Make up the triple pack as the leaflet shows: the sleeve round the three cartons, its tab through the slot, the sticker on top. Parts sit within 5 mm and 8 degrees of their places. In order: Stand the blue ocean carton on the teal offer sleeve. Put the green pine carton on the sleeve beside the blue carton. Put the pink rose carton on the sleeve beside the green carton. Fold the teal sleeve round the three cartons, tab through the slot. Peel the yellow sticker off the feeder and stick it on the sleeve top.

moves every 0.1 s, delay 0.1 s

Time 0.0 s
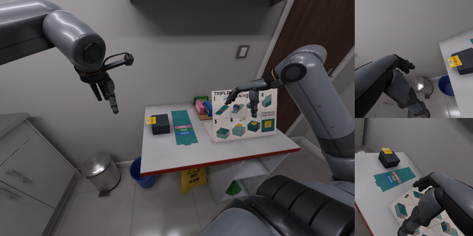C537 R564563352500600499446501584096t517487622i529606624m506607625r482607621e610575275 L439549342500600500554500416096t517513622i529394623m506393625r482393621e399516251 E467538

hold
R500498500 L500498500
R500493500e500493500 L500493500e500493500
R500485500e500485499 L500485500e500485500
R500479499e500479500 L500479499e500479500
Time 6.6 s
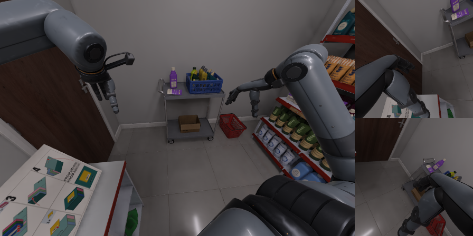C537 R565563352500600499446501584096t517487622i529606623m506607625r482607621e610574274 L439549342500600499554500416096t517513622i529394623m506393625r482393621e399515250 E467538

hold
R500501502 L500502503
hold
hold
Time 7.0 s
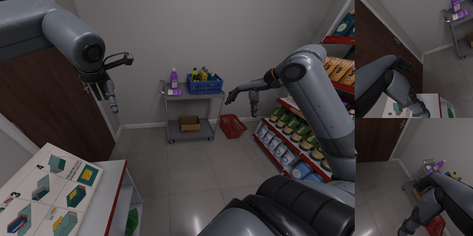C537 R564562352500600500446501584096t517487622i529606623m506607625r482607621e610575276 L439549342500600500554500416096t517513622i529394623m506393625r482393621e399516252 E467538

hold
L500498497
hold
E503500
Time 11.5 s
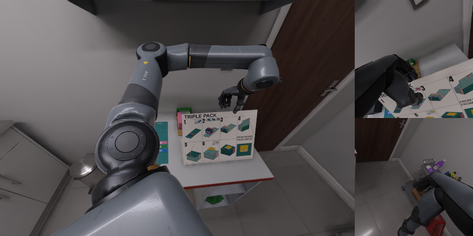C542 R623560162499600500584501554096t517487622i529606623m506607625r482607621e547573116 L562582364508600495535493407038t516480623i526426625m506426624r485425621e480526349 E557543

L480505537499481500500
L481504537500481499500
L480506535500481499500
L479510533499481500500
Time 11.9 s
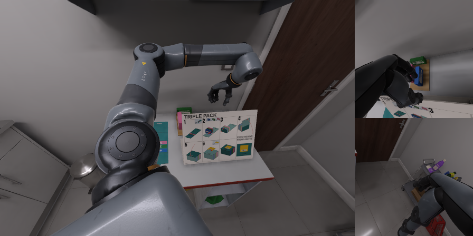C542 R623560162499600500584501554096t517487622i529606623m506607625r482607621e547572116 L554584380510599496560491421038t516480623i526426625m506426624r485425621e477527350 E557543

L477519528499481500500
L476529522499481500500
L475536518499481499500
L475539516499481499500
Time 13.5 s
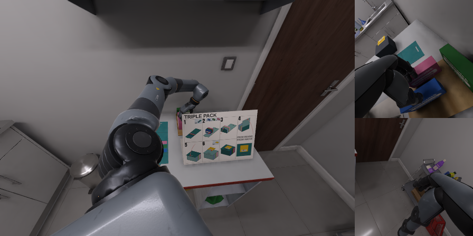C542 R623560162499600500584501554096t517487622i529606623m506607625r482607621e547572116 L515638409514599502598486514038t516480623i526426625m506426624r485425621e479553352 E557543

hold
Li500499500
L500500500
L505498500500501500500
L510497499i500498500
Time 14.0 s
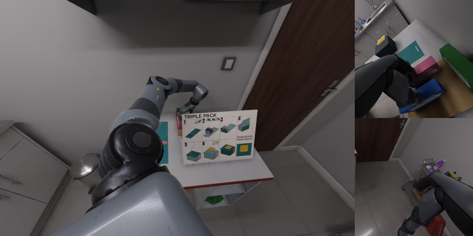C542 R623560162499600500584501554096t517487622i529606623m506607625r482607621e547572116 L516639409514599502598486513038t516481623i526427625m506426624r485426621e479554352 E557543

L513499498500502500500i500499500
L513502497500502500500
L508510498i500501500
L503516500500501500500
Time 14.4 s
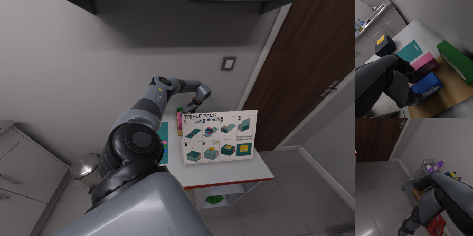C542 R623560162499600500584501554096t517487622i529606623m506607625r482607621e547572116 L520638408514599501598486511038t516481623i526425625m506426624r485426621e483555351 E557543

L500516500
L499512500
L499507500
Lm500499501
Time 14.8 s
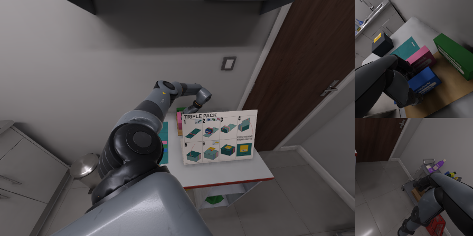C542 R623560162499600500584501554096t517487622i529606623m506607625r482607621e547572116 L521645408513599501599486510038t516481623i526426625m506426624r485426621e485558351 E557543

hold
hold
Lt500495500i500504500m500506500r500505500
hold
Lt500495500i500505500m500506499r500505500
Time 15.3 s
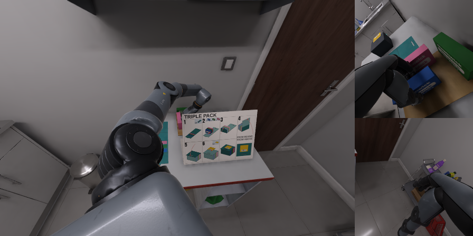C542 R623560162499600500584501554096t517487622i529606623m506607625r482607621e547572116 L521645408514599501599486510036t516480623i526427625m506427625r485427621e486559351 E557543

Lt500496500i500505500m500500499r500504500
Lt501500500i500499500m500501500r500504500
Lt501497499i500501499m500502499r500505500
Lt501492498i500503499m500503499r500502499
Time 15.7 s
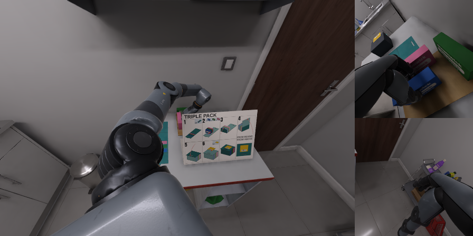C542 R623560162499600500584501554096t517487622i529606623m506607625r482607621e547572116 L521645408514599501599486510029t517476624i526431625m506431624r486432621e486559351 E557543

Li500504499m500503499r500502499
Lr500502499
L499499500r500501500
Li500504500
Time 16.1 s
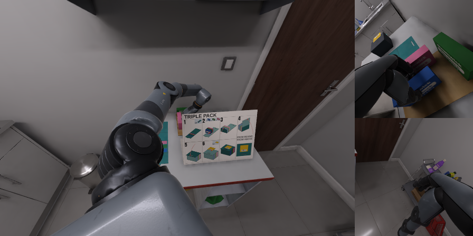C542 R623560162499600500584501554096t517487622i529606623m506607625r482607621e547572116 L521645408514599501599486510027t517475623i526431624m506432624r486434621e486559351 E557543

Lt500492499
L500498500m500503500
L500494500
L500484500
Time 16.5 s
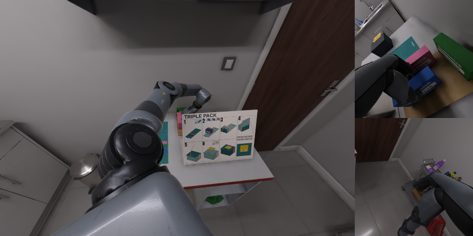C542 R623560162499600500584501554096t517487622i529606623m506607625r482607621e547572116 L521644408514599501599486510026t517475624i526431625m506432625r486433621e485558351 E557543

L499472500
L496465498500502500500
L490463496500505500500i500505499r500502499
L480467493500510500500
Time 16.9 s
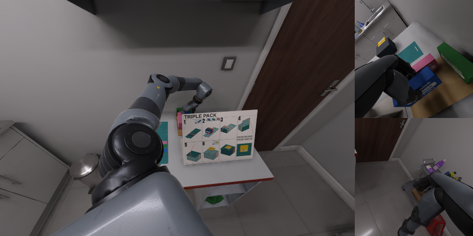C542 R623560162499600500584501554096t517487622i529606623m506607625r482607621e546572116 L520633407514599501599486508026t517475624i526431625m506432625r486433621e481552352 E557543

L471474490500515500500e459469497
L465479488499518500500
L464480487499519500500
L464481487499519500500
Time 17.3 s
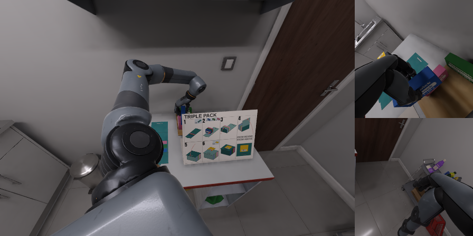C542 R623560162499600500584501554096t517487622i529606623m506607625r482607621e547572116 L507622403514599498598486485026t517475624i525431625m506432625r486434621e464539350 E557543

L465483486499519500500
L467489482499519500500
L468497476500519500500t500492498r500501500
L470506470500519500500
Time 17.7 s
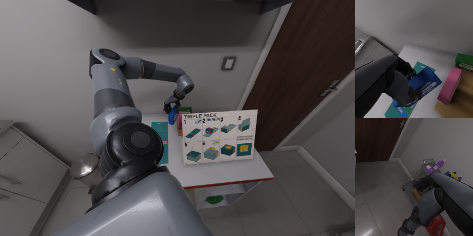C542 R623560162499600500584501554096t517487622i529606623m506607625r482607621e547572116 L492616396513599494590486458026t517475624i525431625m506432625r486434621e445529343 E557543

L472513466499519500500
L473516464499519500500
L473517463499519500500
L474517464499519500500
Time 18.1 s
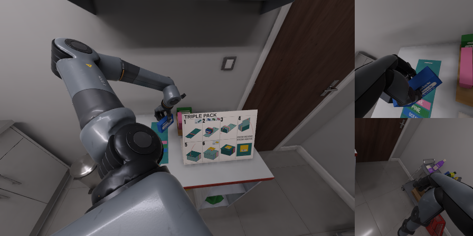C542 R623560162499600499584501554096t517487622i529606623m506607625r482607621e547572116 L479622381511599491574486434026t517475623i525431625m506432625r486434621e432521331 E557543

L476516465500519500500
L481515469500519500500e488490480
L489515474499519500500e492494487
L496514479499519500500e497496493
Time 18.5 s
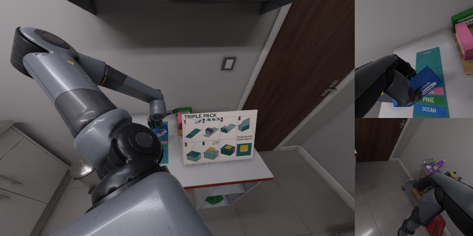C542 R623560162499600500584501554096t517487622i529606623m506607625r482607621e547573116 L470629367507599488551486415026t517475623i525431625m506432625r486434621e426516321 E557543

L499514481500519500500e499497496
L500514482500519500500e500498498
L501513482500519500500e501499500
L501514483500517500500e501501503
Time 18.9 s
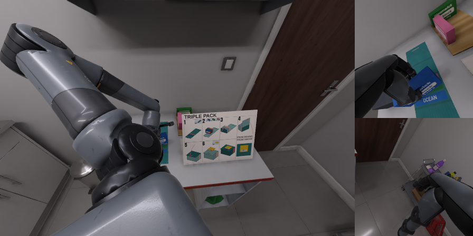C542 R623560162499600499584501554096t517487622i529606623m506607625r482607621e546572116 L469636359504599486525486404026t517475623i525431625m506432625r486434621e425514319 E557543

L501516485500514500500e503504507
L501516490500510500500e504506509
L500513495500505500500
L500508498500502500500
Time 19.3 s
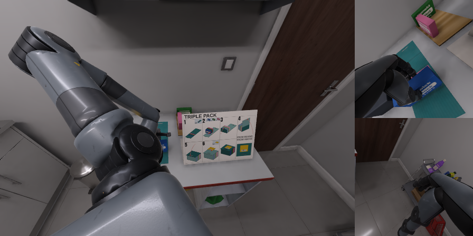C542 R623560162499600500584501554096t517487622i529606623m506607625r482607621e547572116 L470642353501599486506486401026t517475623i525431625m506432625r486434621e426516322 E557543

hold
Lm500504498r500501500
hold
hold
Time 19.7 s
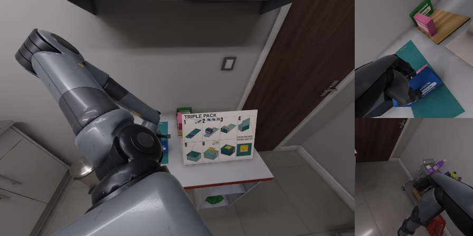C542 R623560162499600500584501554096t517487622i529606623m506607625r482607621e547572116 L470644353501599486505486401026t517475623i525431625m506432625r486433621e427517323 E557543

L499502501501501501500
L499504501502503501500
L499506501503503501500
L499506500503503501500
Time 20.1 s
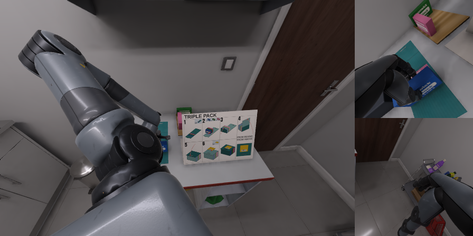C542 R623560162499600500584501554096t517487622i529606623m506607625r482607621e547572116 L469645354500599488503488401026t517475623i525432625m506433624r486434621e427517324 E557543

L500504500
L500503500
hold
L500500500
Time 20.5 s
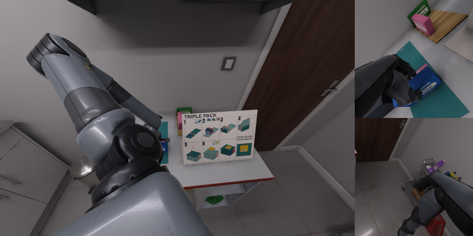C542 R623560162499600500584501554096t517487622i529606623m506607625r482607621e547572116 L469647354499600490501490400026t517475623i525432625m506433624r486434621e428519326 E557543

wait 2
L500500500t500496499i500502499m500502499
Lt500499500i500500501m500501500r500500501
L500501500t500501500i500499500m500499500r500499500
Lt500501500i500498500m500498500r500498500
Lt500502500i500498500m500497500r500497499
Lt500503500i500497500m500497500r500496500
Lt500505500i500495500m500494500r499492500
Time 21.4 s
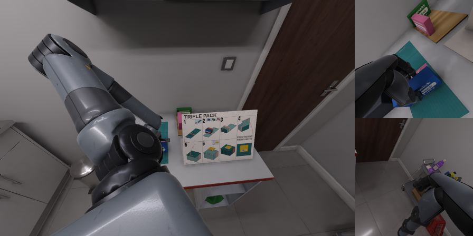C542 R623560162499600500584501554096t517487622i529606623m506607625r482607621e547572116 L469647354499600490501490400031t517477623i526430625m506430624r486432621e428519327 E557543

hold
hold
Lr500499500
hold
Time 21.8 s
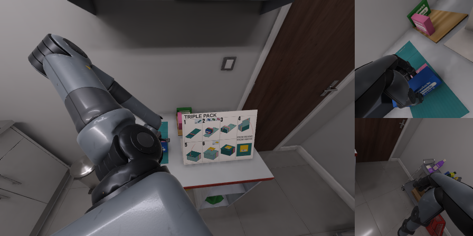C542 R623560162499600500584501554096t517487622i529606623m506607625r482607621e547573116 L469647354499600490501490400041t517482623i526425625m506425624r485424621e428519327 E557543

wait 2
L500499500
L500496500
L500492500
L501486501
L502477502
